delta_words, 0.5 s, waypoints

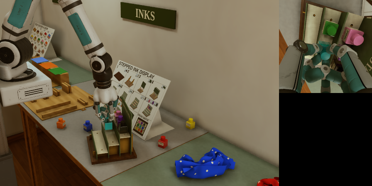R -131 603 1175, 7 100 7, 90 -3 -43, 24, tips 0 -25 146, 16 -6 149, -12 -17 93, -8 12 146, -15 -5 146. Base. Camera 1617, 0 38 92, 100 0 0

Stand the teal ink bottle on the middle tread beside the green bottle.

R right 6 down 27 away 2 cw 1 close 15t500500500i489504495m500500500r505493495l506503497 B500500500
